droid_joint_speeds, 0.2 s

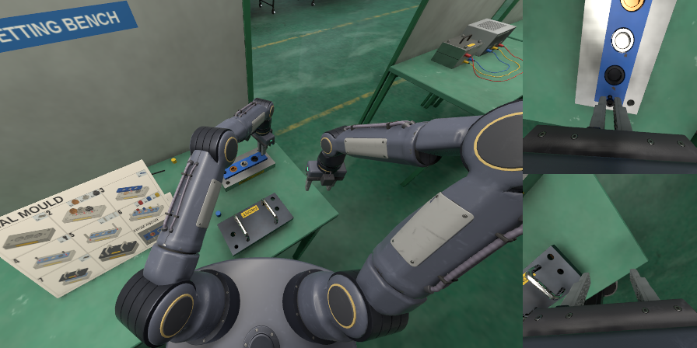R joints -7 22 -1 114 -26 49 24, 403 -201 151, 0 0 -100, 0 -100 0, 64. L joints -22 77 -10 37 -10 73 151, 644 -5 74, 0 0 -100, 78 62 0, 11. Torso joints 578. Base. Head 0 54. Camera 46 -1 731, 58 0 -81, 0 -100 0

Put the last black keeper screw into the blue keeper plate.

[0.00, 0.00, 0.00, 0.00, 0.00, 0.00, 0.00, 0.42, 0.01, 0.02, 0.00, 0.01, 0.00, -0.03, 0.00, 1.00, 0.000, 0.000, 0.000, 0.00, 0.00, 0.00]
